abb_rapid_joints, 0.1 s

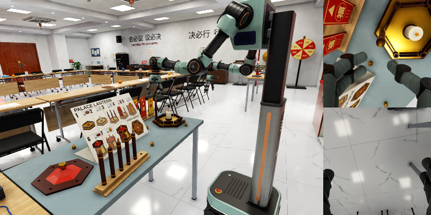R joints 7 15 94 15 -100 -89, 454 -321 923, 0 0 -100, 0 100 0, 126, tips 0 -75 146, 12 74 147, -12 74 147. L joints 31 5 70 3 -97 28, 598 287 978, 8 4 -100, -86 -50 -9, 30, tips 0 24 145, 12 -23 147, -12 -23 147. Torso joints 886. Base. Camera -269 1244 1249, 62 -74 -28, -77 -64 -3
T_ROB_R: MoveAbsJ [6.6,14.5,93.9,14.7,-100.4,-89.0], vmax, fine, tool0;
T_ROB_R: g_MoveTo 126.1;
T_ROB_R: Set_thumb [0.0,-74.9,145.6];
T_ROB_R: Set_index [11.5,73.6,146.7];
T_ROB_R: Set_middle [-11.5,73.6,146.7];
T_ROB_L: MoveAbsJ [31.4,5.2,70.1,2.6,-96.9,28.1], vmax, fine, tool0;
T_ROB_L: g_MoveTo 29.6;
T_ROB_L: Set_thumb [0.0,23.7,145.3];
T_ROB_L: Set_index [11.5,-22.6,146.8];
T_ROB_L: Set_middle [-11.5,-23.5,146.9];
Set_torso [886.3];
Set_base [0.0,0.0,0.0];

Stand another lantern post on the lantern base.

T_ROB_R: MoveAbsJ [6.6,14.5,94.0,14.7,-100.4,-89.0], vmax, fine, tool0;
T_ROB_L: MoveAbsJ [28.7,13.0,75.1,10.6,-99.3,26.6], vmax, fine, tool0;
T_ROB_L: Set_index [11.5,-22.5,146.8];
T_ROB_L: Set_middle [-11.5,-23.3,147.0];
